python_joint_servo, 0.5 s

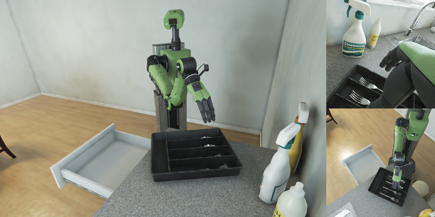R joints 58 -3 92 -108 18, 668 -118 1125, 11 22 -97, 98 -21 6, 83, tips 15 -2 124, 21 96 126, 4 95 126, -12 96 122. Torso joints 682. Camera 1240 -481 1471, -86 26 -43, 32 95 -6
arm.servo_j([1.020, -0.048, 1.601, -1.877, 0.319])
arm.gripper.move(0.083)
arm.move_thumb(0.015, -0.002, 0.124)
arm.move_index(0.021, 0.096, 0.126)
arm.move_middle(0.004, 0.095, 0.126)
arm.move_ring(-0.012, 0.096, 0.122)
torso.move(0.682)

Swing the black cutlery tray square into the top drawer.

arm.servo_j([0.668, 0.015, 1.833, -1.705, 0.394])
arm.gripper.move(0.082)
arm.move_thumb(0.015, -0.002, 0.125)
arm.move_middle(0.004, 0.096, 0.126)
